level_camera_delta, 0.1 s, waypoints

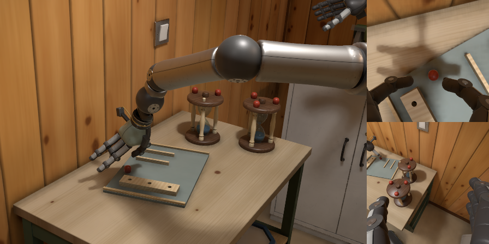R 492 288 1577, -83 55 13, 6 -15 99, 126, tips 0 -75 145, 23 74 147, 0 74 147, -23 74 147. L -141 658 1207, -31 92 25, 75 8 66, 42, tips 0 30 129, 23 -103 129, 0 -29 131, -23 -103 129. Base. Camera 1558, 2 40 91, 100 -5 0

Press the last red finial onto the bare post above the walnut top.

R501500500500500500500 L499505499500500500501t500500500i500500500m500500500r500501500 B499499500
